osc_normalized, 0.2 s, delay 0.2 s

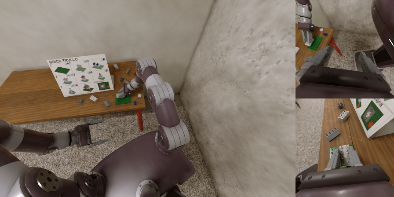R 571 -110 52, 30 71 -64, 92 -39 0, 30. L 283 79 192, 3 -77 -64, -94 20 -28, 94. Base. Camera 2 -36 781, 48 -28 -83, -51 -86 0

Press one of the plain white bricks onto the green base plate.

[0.007, 0.004, -0.040, 0.000, 0.001, -0.013, 0.57, 0.000, 0.000, 0.000, 0.000, 0.000, 0.000, -1.00, 0.000, 0.000, 0.000]
